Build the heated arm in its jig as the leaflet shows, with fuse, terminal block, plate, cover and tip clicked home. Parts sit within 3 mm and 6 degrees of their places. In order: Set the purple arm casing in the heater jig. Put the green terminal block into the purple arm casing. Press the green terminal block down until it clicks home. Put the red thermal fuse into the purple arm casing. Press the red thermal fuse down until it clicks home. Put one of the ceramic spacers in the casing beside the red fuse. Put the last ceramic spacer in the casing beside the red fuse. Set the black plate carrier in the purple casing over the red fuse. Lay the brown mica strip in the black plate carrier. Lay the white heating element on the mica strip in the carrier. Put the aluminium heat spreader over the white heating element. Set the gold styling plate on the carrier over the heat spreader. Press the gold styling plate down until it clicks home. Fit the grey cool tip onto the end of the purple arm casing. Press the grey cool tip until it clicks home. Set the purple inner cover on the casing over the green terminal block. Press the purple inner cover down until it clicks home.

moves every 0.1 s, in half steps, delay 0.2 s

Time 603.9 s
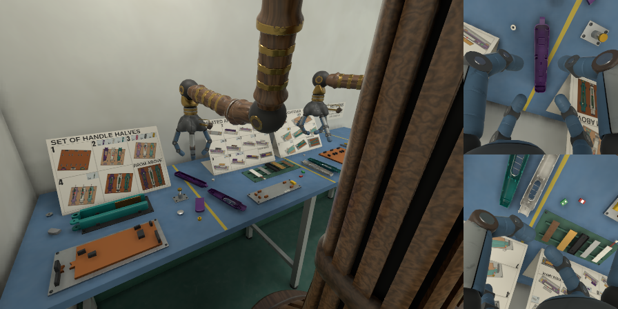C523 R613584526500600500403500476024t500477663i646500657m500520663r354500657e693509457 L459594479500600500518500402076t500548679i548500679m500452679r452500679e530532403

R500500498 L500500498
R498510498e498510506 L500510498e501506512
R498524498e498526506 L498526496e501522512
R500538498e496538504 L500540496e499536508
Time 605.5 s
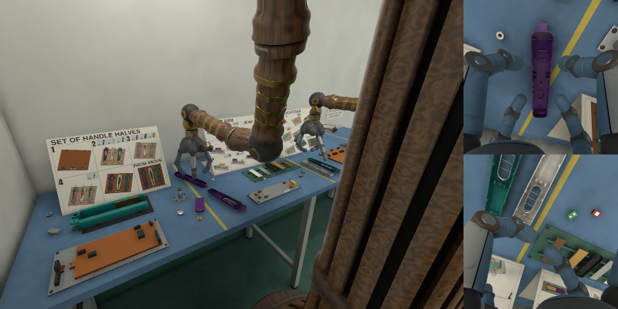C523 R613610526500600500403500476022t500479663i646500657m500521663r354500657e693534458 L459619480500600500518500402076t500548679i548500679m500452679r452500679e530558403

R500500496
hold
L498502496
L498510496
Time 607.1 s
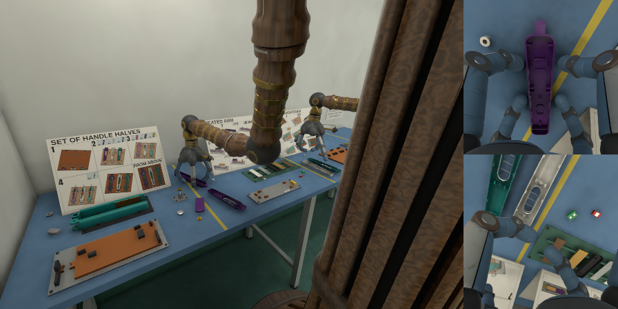C523 R613609525500600500403500476022t500479663i646500657m500521663r354500657e692534458 L458631479500600500516500401076t500548679i547500679m500453679r452500679e528558402

L500508496t500496500i497499500m501503500r504499500
L500502496t500495500i496499500m500504500
L500500496t500495500r505500500
Lt500495500i496500500m500504500r505500500
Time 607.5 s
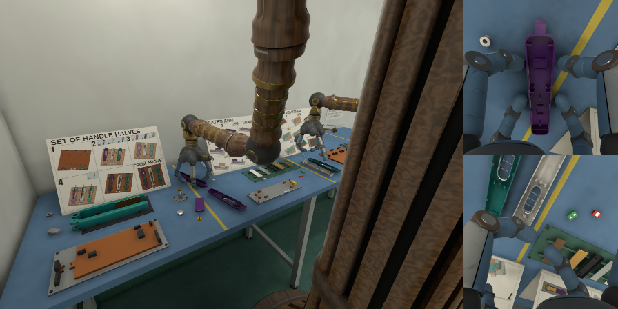C523 R613610526500600500403500476022t500479663i646500657m500521663r354500657e692534458 L458631479500600500516500401071t500545679i546500679m500454679r454500679e528558402

Lt500495500i496500500m500504500r504500500
Lt500495500i496500500m500504500r505500500
Lt500495500i496500500m500504500r505500500
Lt500495500i496500500m500504500
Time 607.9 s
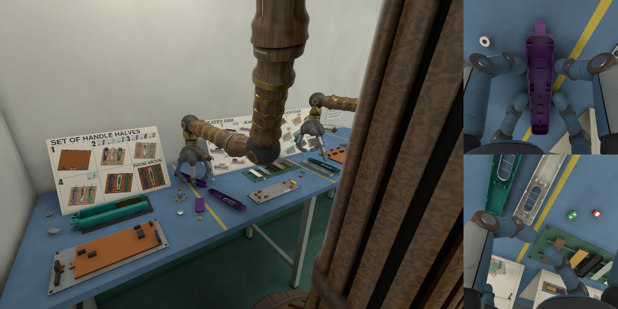C523 R613609526500600500403500476022t500479663i646500657m500521663r354500657e693534458 L458630479500600500516500401061t500540679i541500679m500459679r459500679e528558402

Lt500499500i501500500m500500501r505500500
Lt500497499i496501499m500504499r504500499
Lt500494497i491501497m500508497r508500497
Lt500491496i487501495m500512495r511499495
L500500498
Lt500493497m498510496r509498496
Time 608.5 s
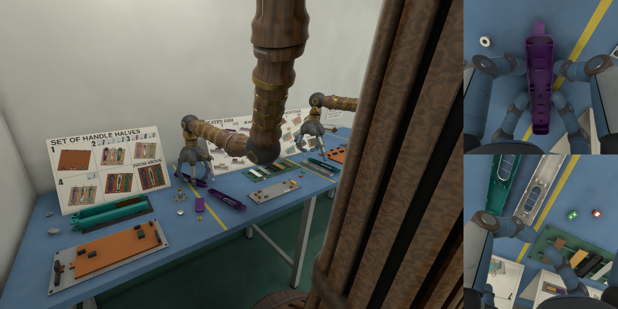C523 R613610526500600500403500476022t500479663i646500657m500521663r354500657e693534458 L458631479500600500516500401055t500536679i539499679m501462678r463501678e528558402

Li489503496m497509497
hold
Lr508497497
L500496498
L500492498
L500482498
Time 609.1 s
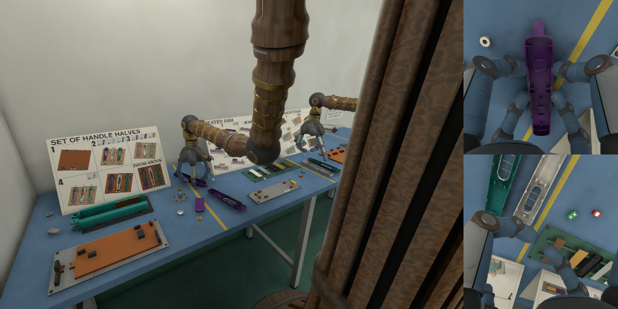C523 R613610526500600500403500476022t500479663i646500657m500521663r354500657e693534458 L458630479500600500516500401053t500535678i538498678m501463678r464501678e528558402

L500470498t500494498i490505496r508496497
L500452498e507492515
L500430496e510490521
L500414498
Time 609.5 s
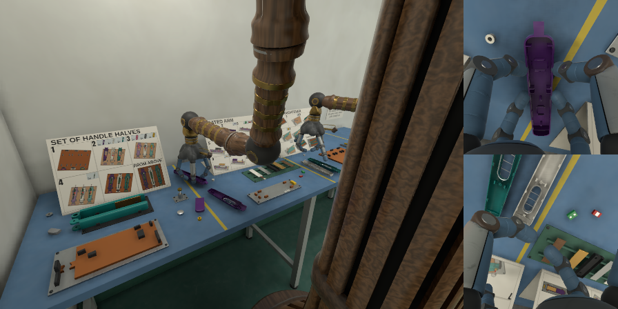C523 R613610526500600500403500476022t500479663i646500657m500521663r354500657e693534458 L458624479500600500516500401053t500536678i538499678m501463678r464501678e529558403

L502412496m496508497
L522420494
L551436490
L579454486e532508475
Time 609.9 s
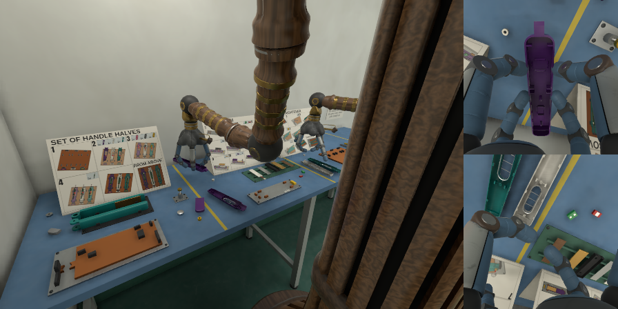C523 R613610526500600500403500476022t500479663i646500657m500521663r354500657e693534458 L462604479500600501516501401053t500536678i538499678m501463678r464501678e531557405

L597470482e537514461
L607484481i490506496m495508497r508495497e532518449
L611494481e524518444
L603498482498506498500e524512452
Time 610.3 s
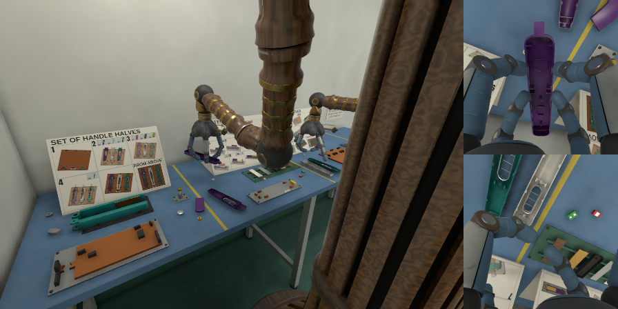C523 R613610526500600500403500476022t500479663i646500657m500521663r354500657e693534458 L480598476499600501516501401053t500536678i538499678m501463678r464501678e538560395

L589502483498518496500e533504467
L579502486498528496500e542500479
L575500488500548498500e543498482
L569500488500574498500e539496483
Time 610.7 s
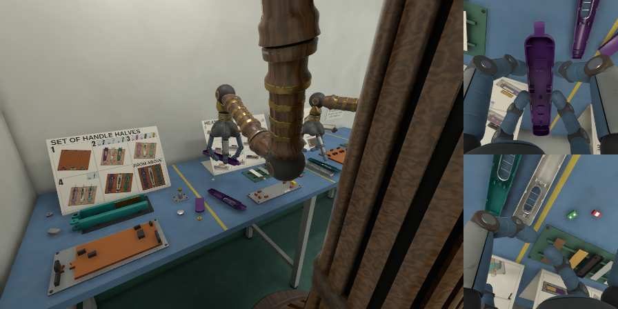C523 R613610526500600500403500476022t500479663i646500657m500521663r354500657e692534458 L503598473500600501499501400053t500536678i538499678m501463678r464501678e544563384

L561500487498588500500e531496485
L553502488498590500500e527496488
L549502490498588498500e521496488
L550502492500588498500i490507496m494508497r508494497e517498487
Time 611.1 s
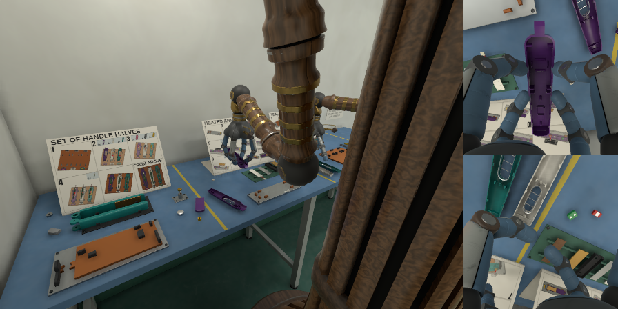C523 R613610526500600500403500476022t500479663i646500657m500521663r354500657e693534458 L515598471500600500445500417053t500536678i538499678m501463678r464501678e551563379

L549504490500590500500e511500483
L551504490500590500500e505502482
L557508489500588500500e490506479
L563516487500586500500e472512476
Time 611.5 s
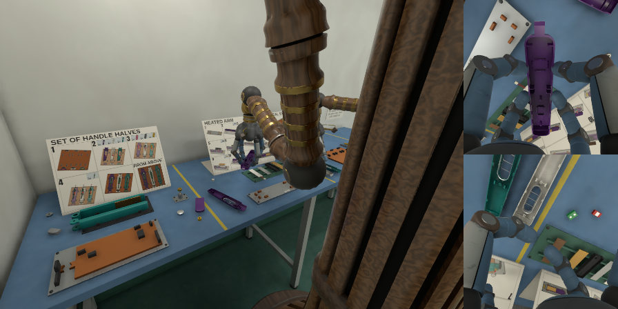C523 R613610526500600500403500476022t500479663i646500657m500521663r354500657e692534458 L528599469500600500402500479053t500536678i538499678m501463678r464501678e552563374

L563530487500568498500e448518474
L557546489500542498500e430518478
L535560491500520498500e426514484
L514566495500506498500t501494497m493508497e435510487
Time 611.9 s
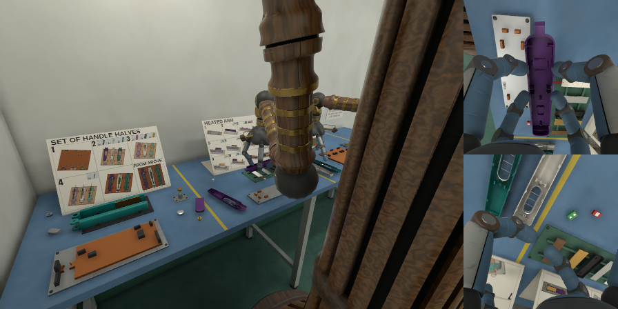C523 R613610526500600500403500476022t500479663i646500657m500521663r354500657e692534458 L540605467499600500402499522053t500536678i538499678m501463678r464501678e540567368

L502554496e455506494
L498534496e476502496
L498516496
hold
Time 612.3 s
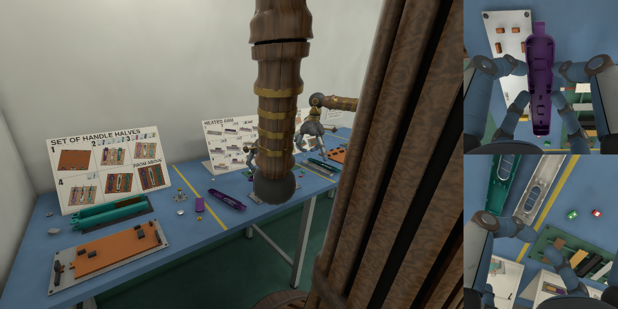C523 R613610526500600500403500476022t500479663i646500657m500521663r354500657e692534458 L542617467500600499403500525053t500536678i538499678m501463678r464501678e530568366

hold
hold
Lt501494498m493508497r509493496
hold
L500500500
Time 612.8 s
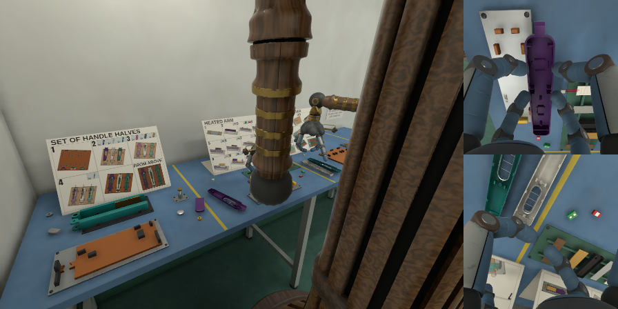C523 R613610526500600500403500476022t500479663i646500657m500521663r354500657e692534458 L542618467500600499403500524053t500536678i538499678m501463678r464501678e529568366

hold
hold
hold
L503502490
L509508483
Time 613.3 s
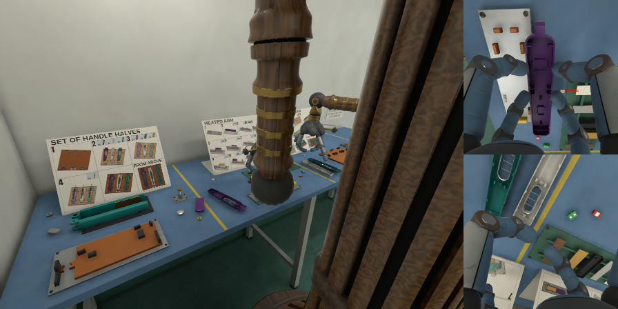C523 R613610526500600500403500476022t500479663i646500657m500521663r354500657e692534458 L542618467500600499403500524053t500536678i538499678m501463678r464501678e529568366

L518512470
L527512460500498500500
L529514458e460502481
L527516462e476500482
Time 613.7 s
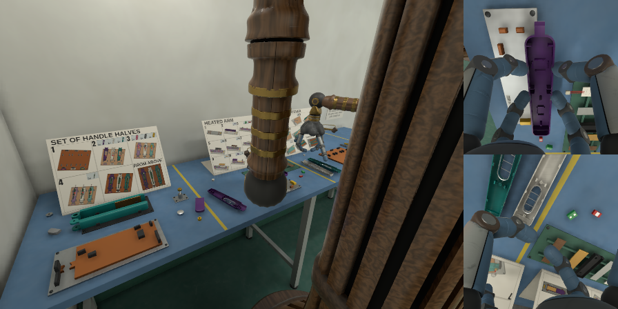C523 R613610526500600500403500476022t500479663i646500657m500521663r354500657e692534458 L546620462499600500403499524053t500536678i538499678m501463678r464501678e519569363

L518516474500498498500e489500487
L509514487
hold
hold
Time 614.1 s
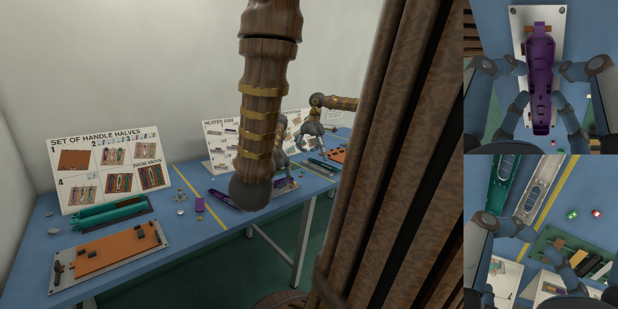C523 R613610526500600500403500476022t500479663i646500657m500521663r354500657e692534458 L550624457500600500403500523053t500536678i538499678m501463678r464501678e515569359

hold
hold
L500504498
L500510498
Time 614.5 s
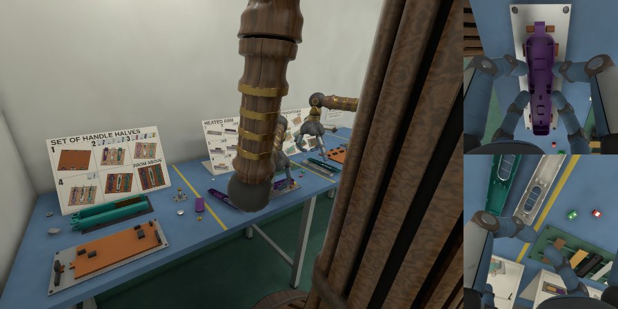C523 R613610526500600500403500476022t500479663i646500657m500521663r354500657e692534458 L550624457500600500403500523053t500536678i538499678m501463678r464501678e515569359

L500512498
L500512498e512500499
L500510498
L498508498
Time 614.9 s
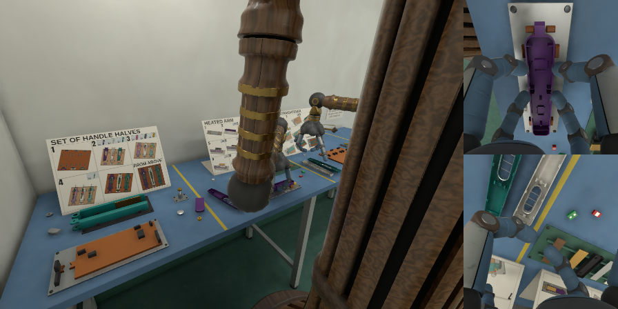C523 R613610526500600500403500476022t500479663i646500657m500521663r354500657e692534458 L550627457500600499403500523053t500536678i537499678m501463678r464501678e516569359

hold
hold
hold
Lt501495498i492504497m496506497r507496497
Lt500498499i497502499m498502499r502498499
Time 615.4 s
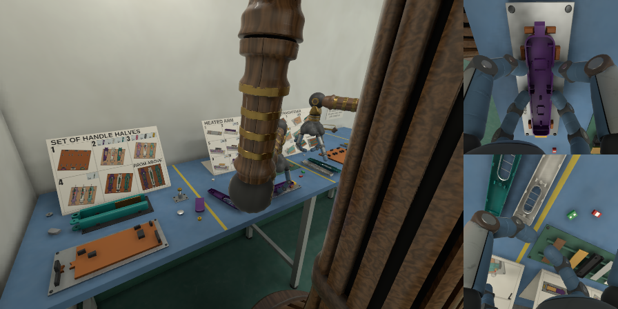C523 R613610526500600500403500476022t500479663i646500657m500521663r354500657e692534458 L550628457500600500403500523054t500536678i538499678m501463678r463501678e516569359

Lt500501500i501500500m500499500r499500500
Lt500502500m500499500r499500500
Lt500502500i502501500m499498500r498499500
Lt500503500i502501500m499497500r497499500
Li503501500r497499500
Lt500502500
L500498498i501500500
L500490498i499500500
L500476498t500501500i499500500
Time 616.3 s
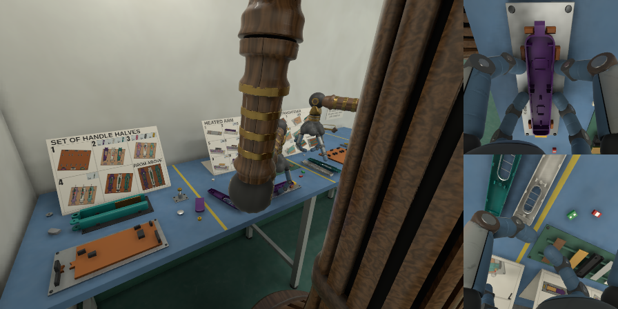C523 R613610526500600500403500476022t500479663i646500657m500521663r354500657e692534458 L550628457500600500403500523062t500541678i542499678m501459678r459501678e516569359

L500458498i500500501m499499501r499500501
L500446498t500502501r498500501
L498454498m499499501
L498468498i501501500m500499500
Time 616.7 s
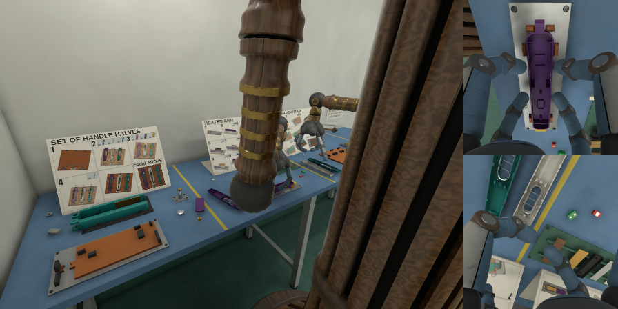C523 R613610526500600500403500476022t500479663i646500657m500521663r354500657e692534458 L550621457500600500403500523063t500541678i542499679m500459678r459501678e517569360

L500484498
hold
hold
R495500488 L492494495
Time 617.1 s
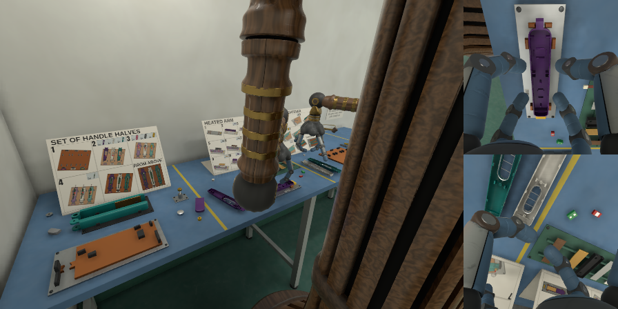C523 R613610526500600500403500476022t500479663i646500657m500521663r354500657e692534458 L550616457500600500403500523066t500543679i543500679m500458679r458501679e518569360

R488504477 L481490493500496500500
R477508458 L463490491500490500500
R469514442 L445490488500484500500
R465518439 L425490486500476500500
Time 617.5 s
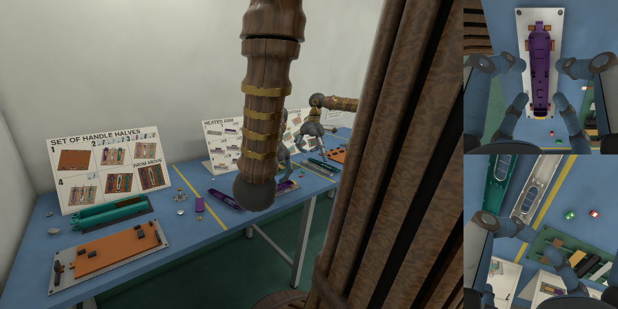C523 R612610523500600500403500476022t500479663i646500657m500521663r354500657e692536456 L547614456500600500402500520066t500543679i543500679m500457679r458501679e517569359

R469522444 L408490483500472500500
R479524462 L402492480500470500500e462498477
R491520483 L400494480500470500500e464496477
R498510494 L400494482500470500500e472496478
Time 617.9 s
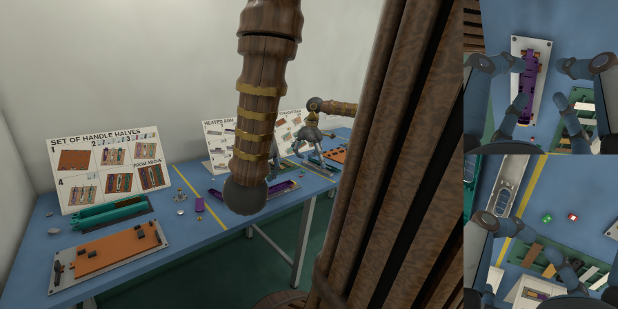C523 R605615510500600500403500476022t500479663i646500657m500521663r354500657e690540451 L530612453500600500400500502066t500543679i543500679m500457679r458501679e508568354

L400492482500470500500
L400492480500470500500
L400492480500470502500
L398494480500470502500
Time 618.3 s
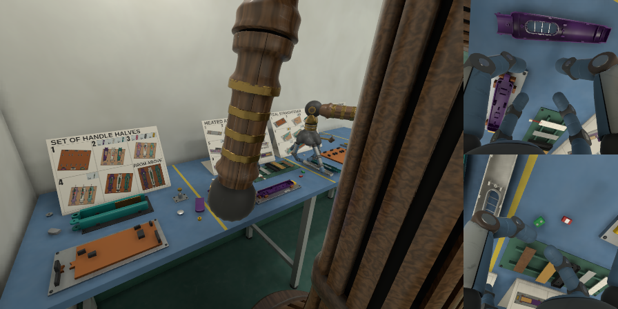C523 R604617509500600500403500476022t500479663i646500657m500521663r354500657e690540451 L508611450501600500402501479066t500543679i543500679m500457679r458501679e503568349

L398494480500470502500e502500500
L400494480500468500500e507502507
L400492482500468500500e515502517
L402492482500470502500
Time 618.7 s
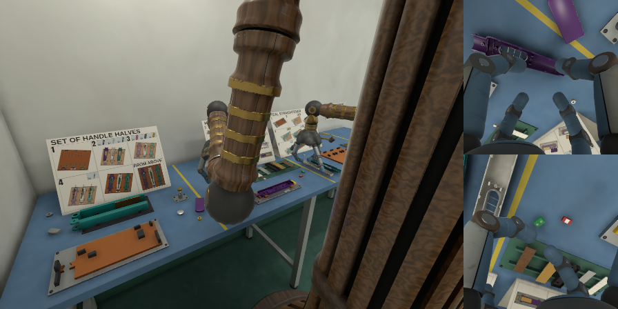C523 R604617509500600500403500476022t500479663i646500657m500521663r354500657e690540451 L483610446501600500412501453066t500543679i543500679m500457679r458501679e504568348

L408492483500472502500
L422494484500478502500
L441496489500482504500
L459498491498486504500
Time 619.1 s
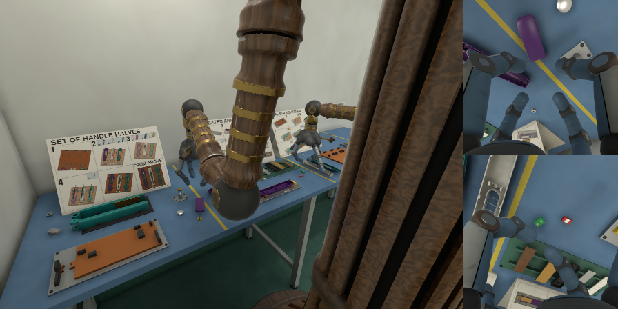C523 R604617509500600500403500476022t500479663i646500657m500521663r354500657e690540451 L464608443502600500422502437066t500543679i543500679m500457679r458501679e510568356

L471498492498492502500
L486498495500496502500
hold
hold
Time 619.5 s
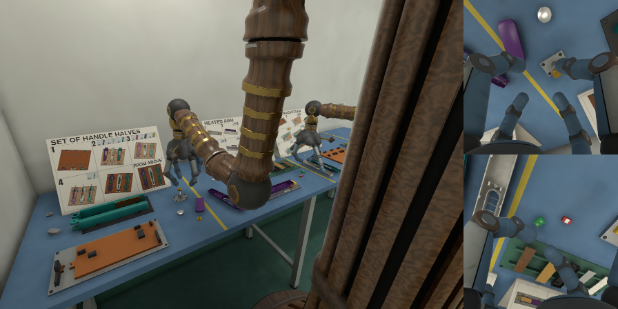C523 R604617509500600500403500476022t500479663i646500657m500521663r354500657e690540451 L456608441502600500428501430066t500543679i543500679m500457679r458501679e516569363

R500498498
hold
hold
R502500500 L502500498
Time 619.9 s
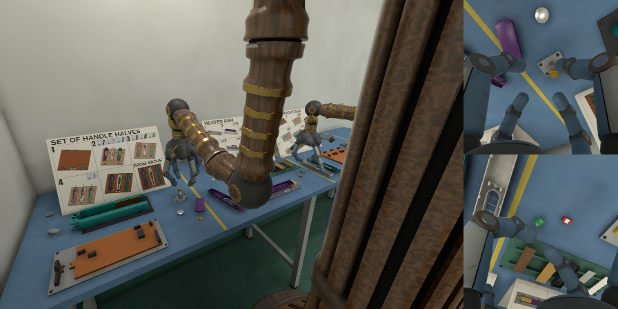C523 R604617510500600500403500476022t500479663i646500657m500521663r354500657e690540451 L456608441501600500428500430066t500543679i543500679m500457679r458501679e516569362

hold
hold
hold
R500508498500502500500
R500520498500504500500
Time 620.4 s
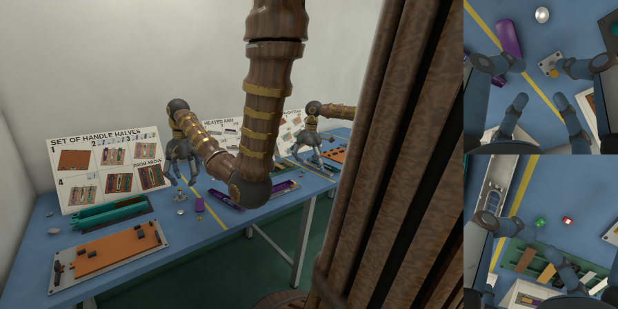C523 R604618510500600500403500476022t500479663i646500657m500521663r354500657e690540451 L456608441501600500428500430066t500543679i543500679m500457679r458501679e516569362

R498538498502512500500
R498550498502518500500
R498550498500514500500
R498542498
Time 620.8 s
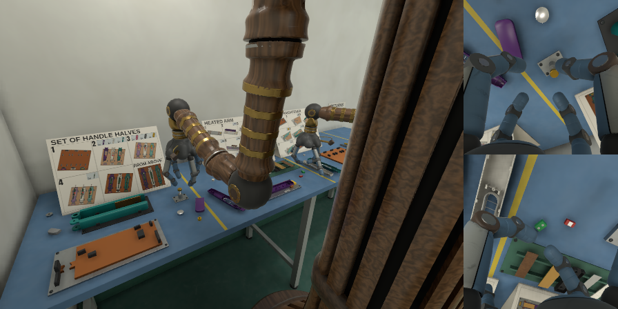C523 R604626510500600500401500484022t500479663i646500657m500521663r354500657e688543448 L456608441501600500428500430066t500543679i543500679m500457679r458501679e516569362

R500530498
R500516498
R500506498
hold
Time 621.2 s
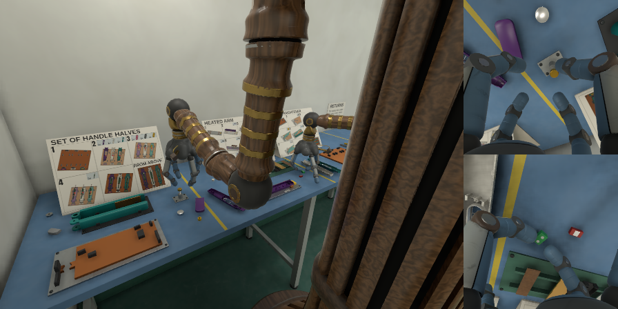C523 R604633510500600500401500487022t500479663i646500657m500521663r354500657e686545447 L456608441501600500428500430066t500543679i543500679m500457679r458501679e516569362

hold
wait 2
Rt500505500m500495500
hold
Rt500505500m500495500
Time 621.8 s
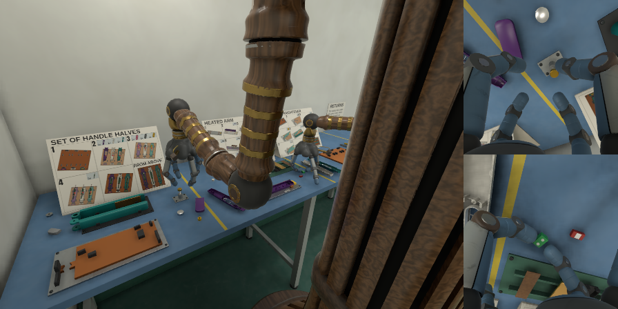C523 R604633510500600500401500487021t500480663i646500657m500520663r354500657e686545447 L456608441501600500428500430066t500543679i543500679m500457679r458501679e516569362

Rt500505500m500494500
Rt500505500m500495500
Rt500505500m500494500
Rt500501499m500497498
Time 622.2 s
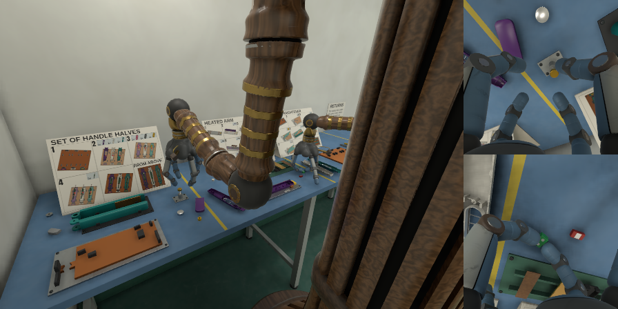C523 R604633510500600500401500486007t500487664i646500657m500514664r354500657e686545447 L456608441501600500428500430066t500543679i543500679m500457679r458501679e516569362

Rt500503497i495500504m500494495r505500504
Rt500503496i492500506r508500506
Ri492500506r508500506
Ri492500506m500495496r508500506
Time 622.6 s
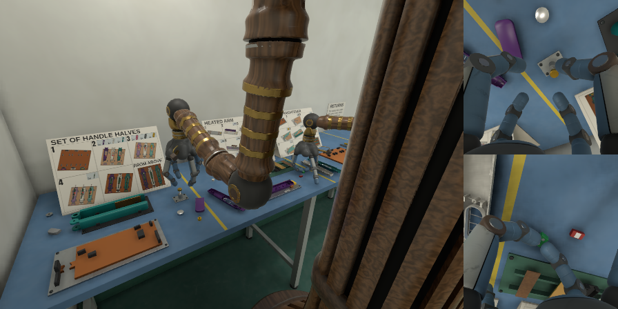C523 R604633510500600500401500486007t500487663i640500662m500513663r360500662e686545447 L456608441501600500428500430066t500543679i543500679m500457679r458501679e516569362

Ri493500505r507500505
Ri493500505r507500505
R500494498i493500505r507500505
R500488498i493500504r507500504
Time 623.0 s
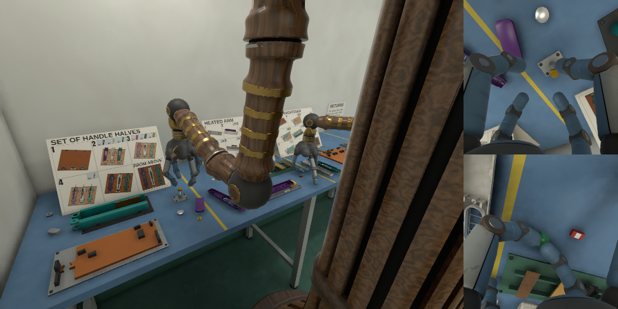C523 R604633510500600500401500486007t500487663i633500667m500513663r367500667e686545447 L456608441501600500428500430066t500543679i543500679m500457679r458501679e516569362

R500474498i493500504r507500504
R502456498i493500504r507500504
R500444496
R493440493500498500500
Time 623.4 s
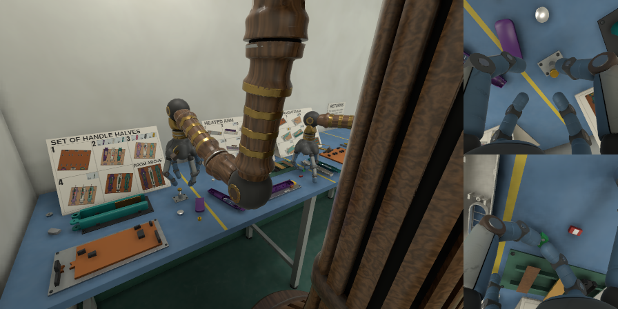C523 R604628510500600500401500487007t500487663i624500672m500513663r376500672e687544448 L456608441501600500428500430066t500543679i543500679m500457679r458501679e516569362

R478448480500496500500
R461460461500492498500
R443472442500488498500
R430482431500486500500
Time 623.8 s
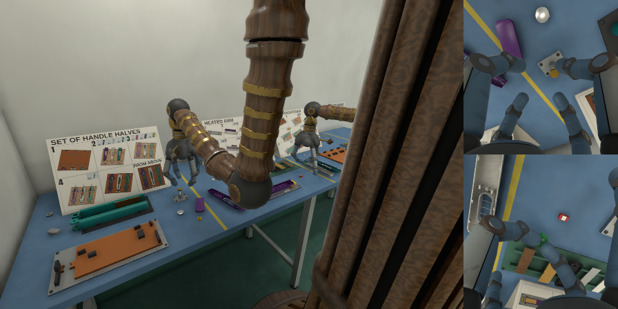C523 R598616504500600501402500482007t500487663i622500674m500513663r378500674e688542450 L456608441501600500428500430066t500543679i543500679m500457679r458501679e516569362

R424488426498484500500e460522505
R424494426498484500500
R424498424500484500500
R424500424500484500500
